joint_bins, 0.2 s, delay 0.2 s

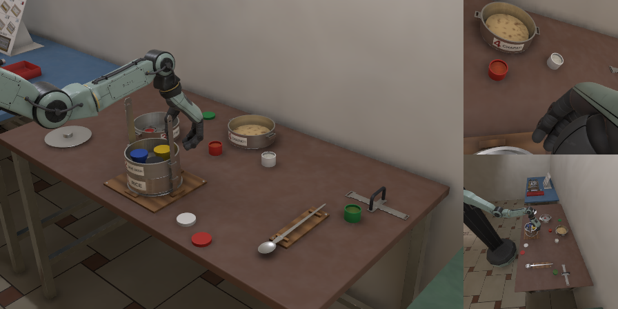R joints -37 45 55 -8 -84 31, 643 422 148, -33 -1 -94, 94 11 -33, 30, tips 20 32 148, 28 80 149, 5 81 150, -16 81 145. Torso joints 713. Base. Camera 684 -1199 999, 6 87 -49, 100 -8 -2

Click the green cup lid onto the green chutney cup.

128 128 129 128 127 128 67 128 128 128 128 128 128 128 128 128 128 128 128 128 128 128 128
